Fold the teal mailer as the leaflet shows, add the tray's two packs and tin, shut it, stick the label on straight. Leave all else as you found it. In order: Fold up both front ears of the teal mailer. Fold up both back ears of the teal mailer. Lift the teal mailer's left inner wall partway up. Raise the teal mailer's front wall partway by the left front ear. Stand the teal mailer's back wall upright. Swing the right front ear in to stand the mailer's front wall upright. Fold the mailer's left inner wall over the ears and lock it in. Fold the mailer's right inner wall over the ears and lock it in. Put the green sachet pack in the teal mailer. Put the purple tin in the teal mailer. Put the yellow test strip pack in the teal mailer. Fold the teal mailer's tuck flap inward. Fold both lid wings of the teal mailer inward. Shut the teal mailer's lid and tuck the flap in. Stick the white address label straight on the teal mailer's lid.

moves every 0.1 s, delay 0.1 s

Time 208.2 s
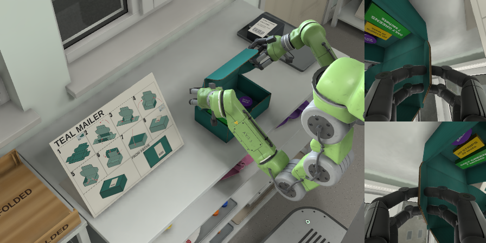C549 R562797583426561527474510404000t518490629i518505628m482508630r482493630e655795514 L517797537471561574405490471000t518510630i518495629m482492630r482507630e586794443

R496501491496526504500 L509501504505474497500
R496500492497526504500 L508500505505475497500
R495500492497525504500 L508500505504476496500
R495501492497522504500 L507500505504477497500
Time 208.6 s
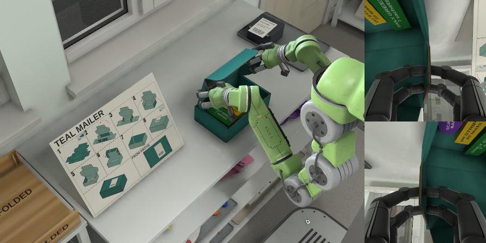C549 R561797580437559551439503421000t518490629i518505629m482508630r482493630e657795511 L520797538448559562422498437000t518510630i518495629m482492630r482507630e589795441

R498503492500517507500 L508503501506482501500
R503506490505512510500 L510506497509488505500
R508509489509507512500 L511509493511494509500
R510511489512502512500t500507496i500487491 L512510490512498512500
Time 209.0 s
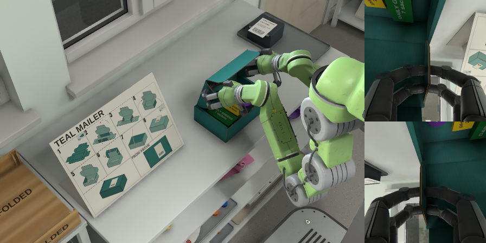C549 R561799577444550566422496437000t518490629i518505628m482507630r482492630e664796507 L522799538433550554439504421000t518510629i518495629m482493630r482508630e591795435

R511513490513500512500 L511512490512500514500
R510514491513499513500 L509514491512501514500
R509516492514498512500 L508515491512502514500
R509517493514498511500 L507516491511502514500
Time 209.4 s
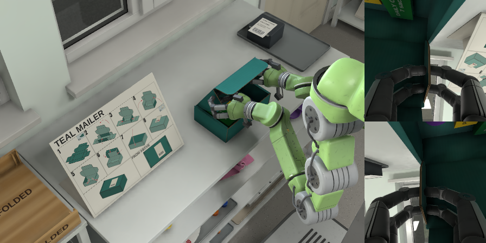C549 R565803573437526573423493436000t518490629i518505628m482507630r482493630e678796502 L527803534425526561438507422000t518510629i518495629m482493631r482507630e595795421

R508518494514498511500t500507497r500516489 L506517492511501514500
R507518495513498511500 L506517493511501514500t500493496r500483489
R506519496513499512500 L505518494511501514500
R505519496513499512500 L504517496510501513500
